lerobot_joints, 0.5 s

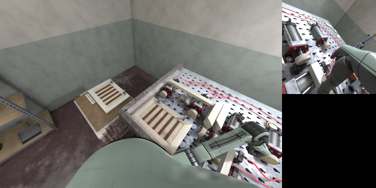R joints 87 33 86 -22 -89 29, 55 -677 968, -4 4 -100, -53 -85 -1, 82, tips 19 -13 147, 19 124 149, 8 53 89, -14 48 80. Torso joints 675. Base. Head -15 50. Camera 104 -20 1650, 62 -17 -77, -26 -97 0
{"j1.pos": 86.7, "j2.pos": 33.1, "j3.pos": 85.6, "j4.pos": -22.2, "j5.pos": -89.0, "j6.pos": 28.7, "grip.pos": 71, "thumb_x.pos": 19.2, "thumb_y.pos": -13.1, "thumb_z.pos": 147.4, "index_x.pos": 19.2, "index_y.pos": 123.7, "index_z.pos": 148.8, "middle_x.pos": 7.9, "middle_y.pos": 52.7, "middle_z.pos": 89.2, "ring_x.pos": -13.8, "ring_y.pos": 48.1, "ring_z.pos": 79.9, "t1.pos": 674.6, "forward.pos": 0.0, "left.pos": 0.0, "turn_left.pos": 0.0, "pan.pos": -15.0, "tilt.pos": 50.1}

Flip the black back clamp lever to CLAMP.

{"j1.pos": 90.7, "j2.pos": 36.9, "j3.pos": 78.5, "j4.pos": -23.5, "j5.pos": -86.1, "j6.pos": 36.3, "grip.pos": 71, "thumb_x.pos": 19.3, "thumb_y.pos": -13.5, "thumb_z.pos": 147.6, "index_x.pos": 19.2, "index_y.pos": 124.6, "index_z.pos": 148.7, "middle_x.pos": 7.8, "middle_y.pos": 52.7, "middle_z.pos": 89.3, "ring_x.pos": -13.8, "ring_y.pos": 48.1, "ring_z.pos": 79.6, "t1.pos": 674.6, "forward.pos": 0.0, "left.pos": 0.0, "turn_left.pos": 0.0, "pan.pos": -15.0, "tilt.pos": 50.1}
